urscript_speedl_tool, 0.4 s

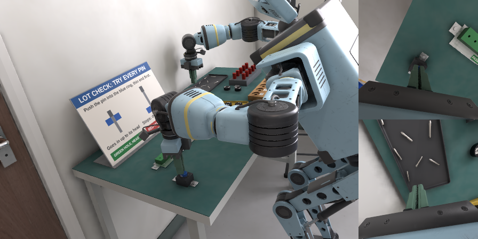R -4 520 1503, -1 100 1, 78 1 -63, 3. L -80 525 738, 1 100 0, 24 0 97, 3. Base. Camera 575, -7 44 90, 99 16 0

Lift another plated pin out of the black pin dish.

speedl(in_tool([-0.001, 0.000, -0.073, 0.00, 0.00, 0.00]), a=5) # right
rq_move(255) # right
speedl(in_tool([0.000, 0.000, 0.004, 0.00, 0.00, 0.00]), a=5) # left
rq_move(254) # left
set_base([0.000, 0.000, 0.000])
